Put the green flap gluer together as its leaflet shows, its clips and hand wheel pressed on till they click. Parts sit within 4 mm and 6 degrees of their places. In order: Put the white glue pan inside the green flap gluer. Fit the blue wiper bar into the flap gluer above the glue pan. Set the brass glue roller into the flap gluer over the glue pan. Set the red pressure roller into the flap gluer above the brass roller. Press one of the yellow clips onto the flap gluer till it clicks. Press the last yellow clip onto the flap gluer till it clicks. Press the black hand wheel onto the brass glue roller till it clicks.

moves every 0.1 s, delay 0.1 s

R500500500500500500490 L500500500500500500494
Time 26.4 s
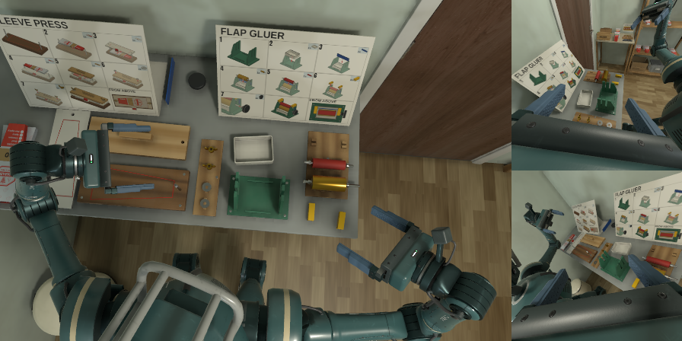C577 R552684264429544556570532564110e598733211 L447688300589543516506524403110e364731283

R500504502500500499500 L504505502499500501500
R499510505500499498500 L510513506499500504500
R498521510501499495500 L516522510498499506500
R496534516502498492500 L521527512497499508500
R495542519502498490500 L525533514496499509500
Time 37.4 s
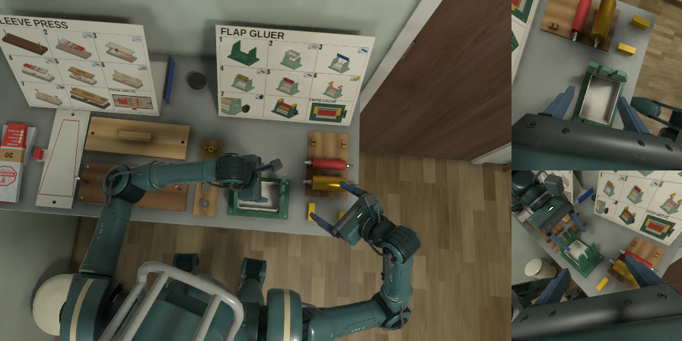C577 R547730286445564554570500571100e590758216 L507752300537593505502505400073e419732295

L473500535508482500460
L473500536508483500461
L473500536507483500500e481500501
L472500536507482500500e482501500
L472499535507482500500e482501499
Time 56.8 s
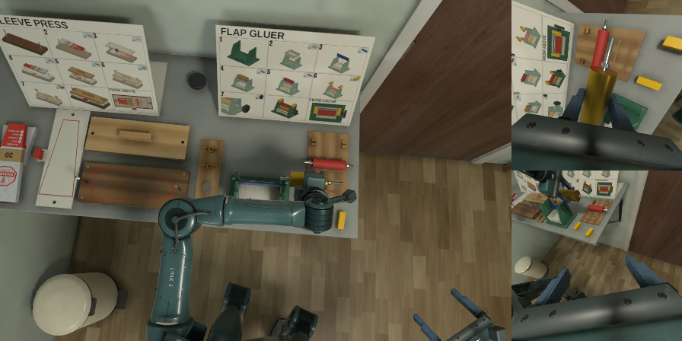C577 R608730223461564566586500550100e631758145 L536745300505583555492555417043e461706271

L450490492513500499500
L449500492512499499500
L453507492511499500500
L460510492509500500500
L474513495506500500500
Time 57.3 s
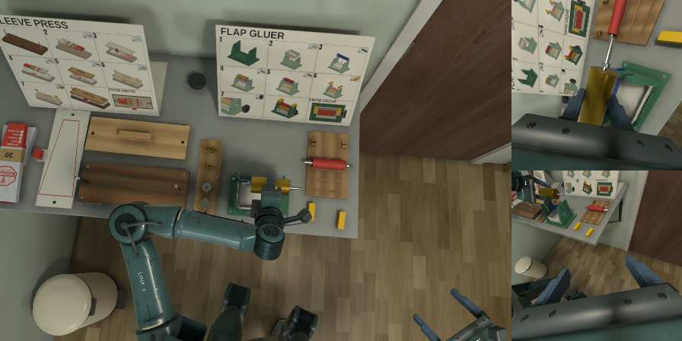C577 R608730223461564566586500550100e631758145 L510743296506568573494573432043e435705268

L489513498
L498508500
hold
L500500499
hold
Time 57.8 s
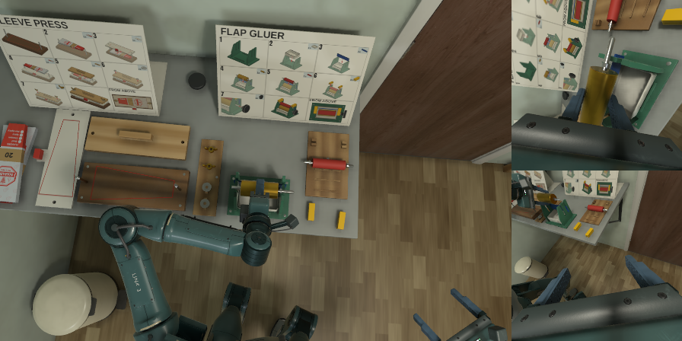C577 R608730223461564566586500550100e631758145 L505748295506566575494575434043e428708267

L500500500
hold
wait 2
L500504500501500499500
L501509500501501499500
L501510500
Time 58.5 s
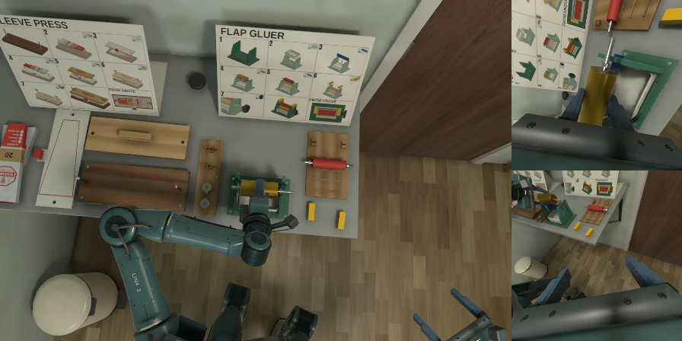C577 R608730223461564566586500550100e631758145 L505749295506566575494575434043e428709267

L500509500
L500509499
L500511499
L500516500
L500521500
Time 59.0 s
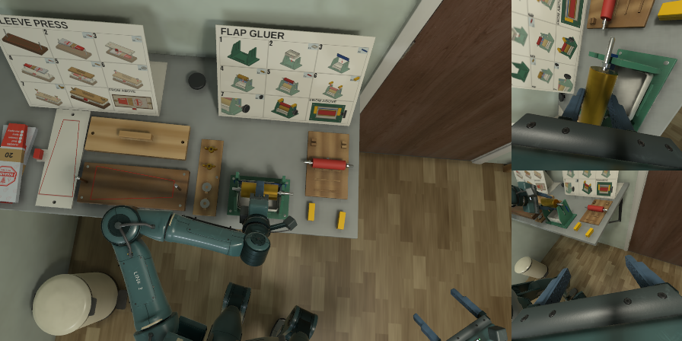C577 R608730223461564566586500550100e631758145 L506755295507566575494575435043e428712268

L500523500
L500522499e502508502
L500516499
L500509500
L500505500
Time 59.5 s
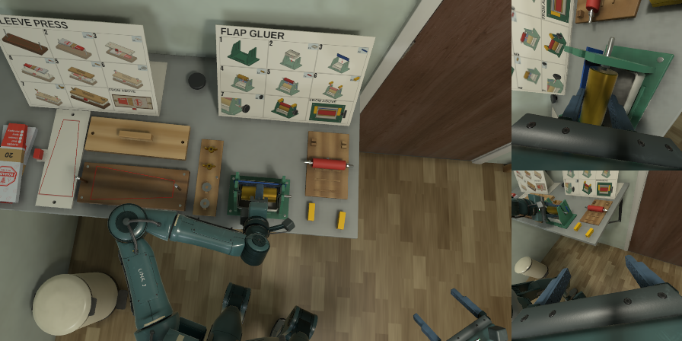C577 R608730223461564566586500550100e630758145 L506766295507566575494576435043e429717269

hold
hold
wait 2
L500499500500500500510
L500499500500500500504
L500499499
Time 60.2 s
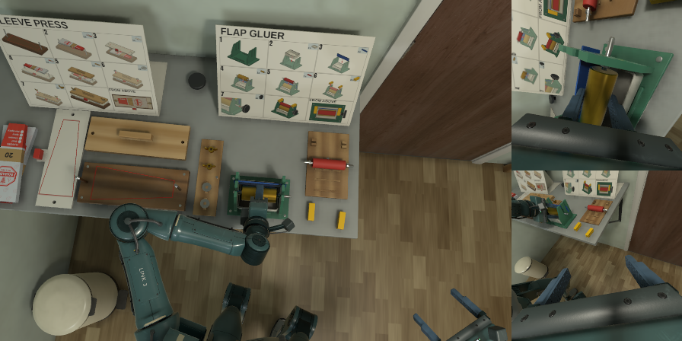C577 R608730223461564566586500550100e630758145 L506768295507566575494575434044e429718269

L500498498
L499495496
L499494495
L499494495
L499494493
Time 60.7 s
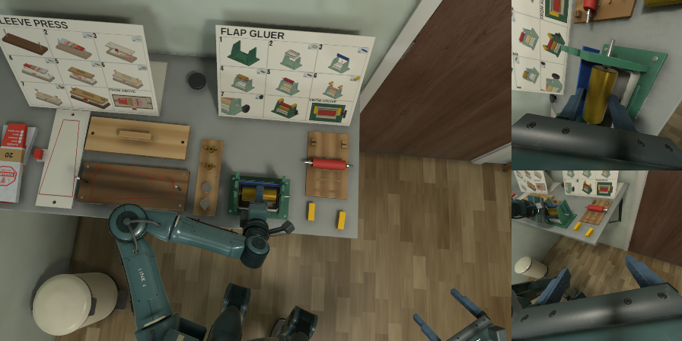C577 R608730223461564566586500550100e630758145 L505766293507566575494575435047e429717269

L499494492
L500496495
L500499498
hold
hold
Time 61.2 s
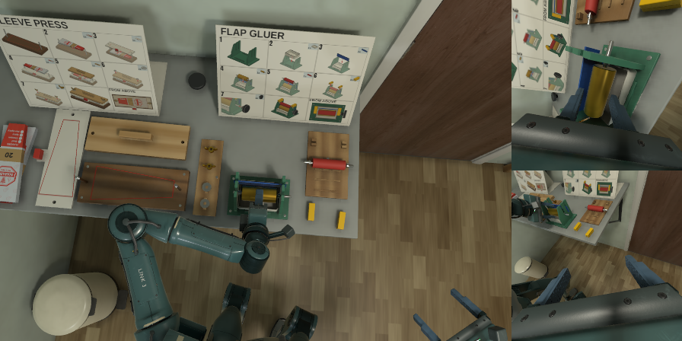C577 R608730223461564566586500550100e630758145 L505763290507566575494575435047e429716269

L500494495
L499486491
L499471491
L499458494
L500449496e497473494
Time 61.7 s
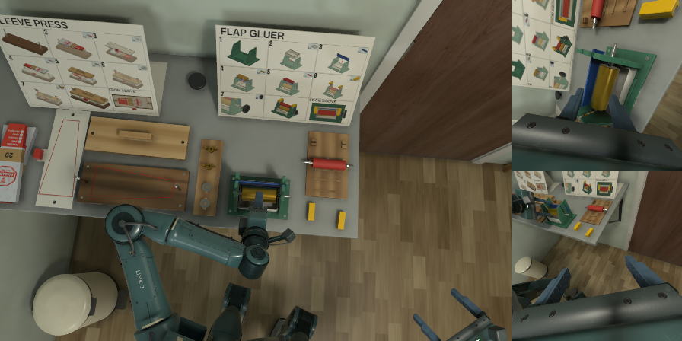C577 R608730223461564566586500550100e630758145 L505754287507566575494575435047e429713268

L500446498e498471492
L500447500e499474492
L500451501e500478493
L500463500e501484495
L501477500e501490497
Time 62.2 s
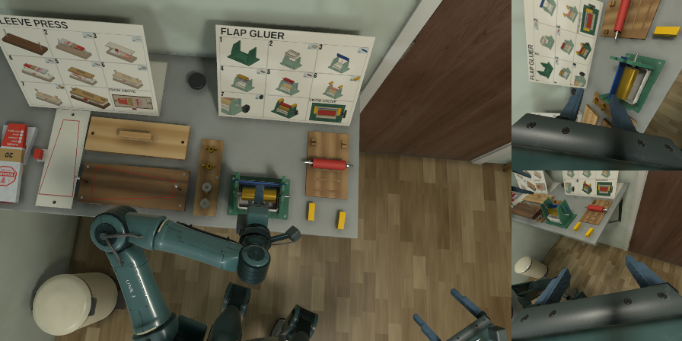C577 R608730223461564566586500550100e631758145 L505727287507566575494575435047e428699265

L500489501
hold
L500500500
hold
B501500501
B509501511
B522504527
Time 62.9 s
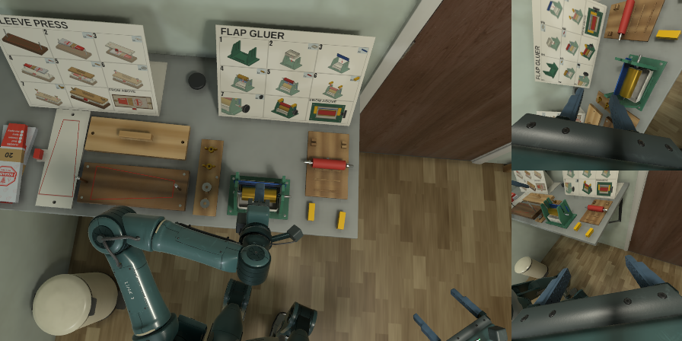C577 R608730224461564566586500550100e631758145 L505722287507566575494576435047e428696264

L500502503 B537506545
B546508556
B550509561
B546508556
B537506545
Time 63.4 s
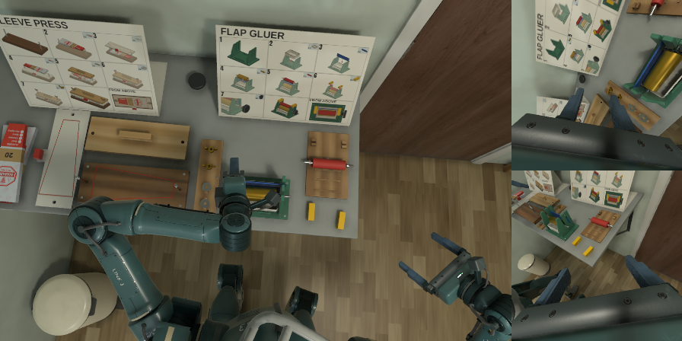C577 R599730260451564559577500564100e635758186 L487723305494566575505576435047e416696269

B523504528
B508502511
hold
hold
hold
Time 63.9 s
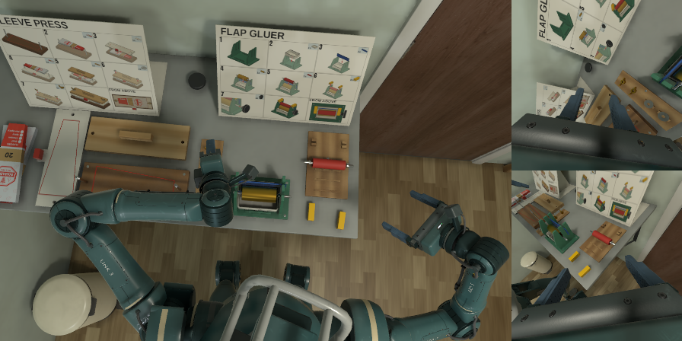C577 R591730279446565554570500571100e634758210 L476723314487566574511575435047e408696272

hold
hold
hold
R496504506500497500460 L498501498498501497540
R491508513500494501460 L496503496496502494540
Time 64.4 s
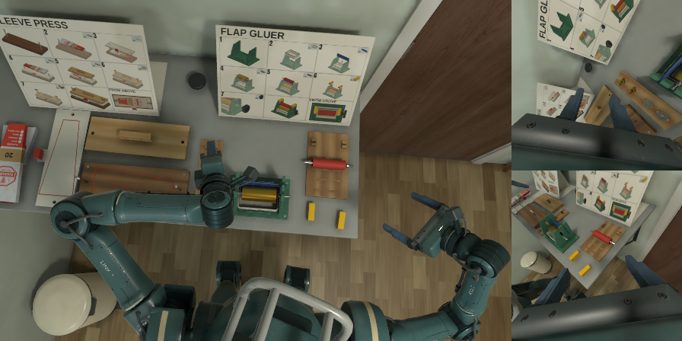C577 R591730279445564554570500571100e634758209 L476723313488566574511575435048e408696271

R484513522501490501460 L494504494495502491540
R478518530501486502461 L494504493493503489539
R474522535501484502500e495501527 L493506491492504487500
R473524537502483502500e488508536 L492506490491504485500
R472524538502482503500e481512542 L492505489490505485500
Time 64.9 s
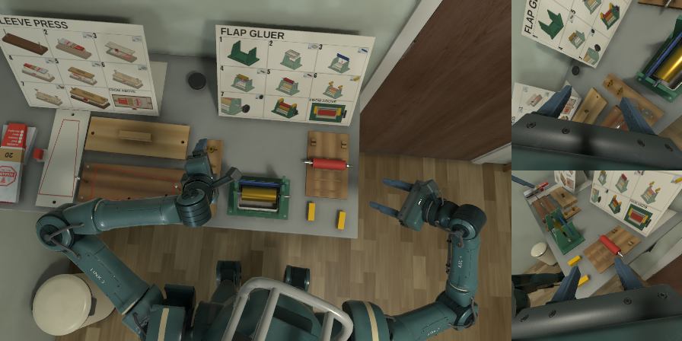C577 R581740294433562540552501586058e633757217 L473725309506575566521564426093e398702265

R473524538502482503500e476511545 L492505489490505485500
R473524538502482502500e473509545 L492505490491504485500
R473524537501482502500e471506544 L491505489491504485500
R474525534501484502500e470504540 L491505489491505484500
R477525529501486501500 L491504489490505484500
